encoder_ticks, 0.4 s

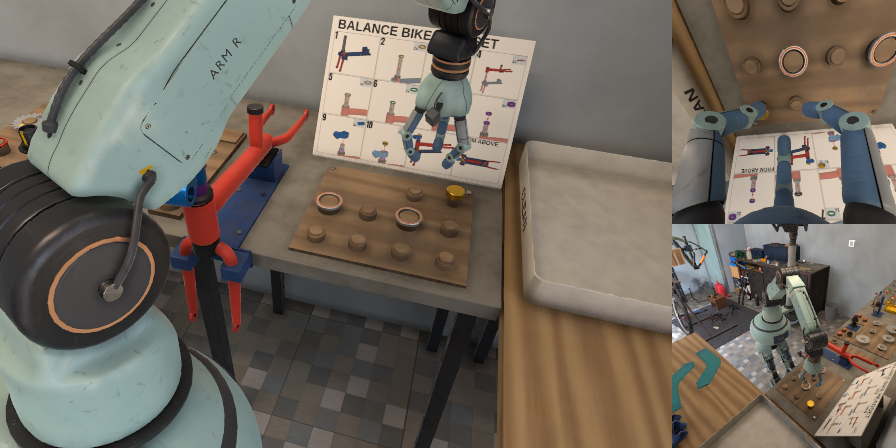R joints 18 41 77 2 56 -80, 558 -182 133, 0 -1 -100, 48 88 -1, 48, tips 0 -32 146, 27 16 147, -27 16 147. Torso joints 285. Base. Camera -195 -296 598, 70 28 -66, 40 -92 4
2248,2510,2921,2071,2683,1138,48,0,-32,146,27,16,147,-27,16,147,285,0,0,2048

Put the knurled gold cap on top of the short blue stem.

2277,2650,2734,2075,2725,1000,47,0,-31,146,28,16,147,-28,16,147,285,0,0,2048
